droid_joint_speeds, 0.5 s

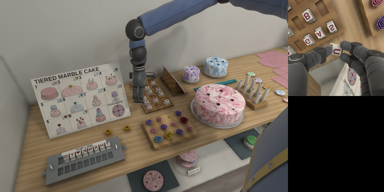R joints 87 50 -106 108 -74 -8 33, 694 -312 947, 1 0 -100, -40 92 0, 15, tips 0 -19 176, 15 18 177, -15 20 178. Torso joints 854. Camera 244 271 1563, 46 -62 -64, -82 -57 -3

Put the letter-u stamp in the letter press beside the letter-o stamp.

[0.05, -0.37, -0.09, 0.01, 0.05, 0.04, -1.52, 1.00, 0.000, 0.000, 0.000, 0.000, 0.000, 0.000, 0.000, 0.000, 0.000, 0.003]
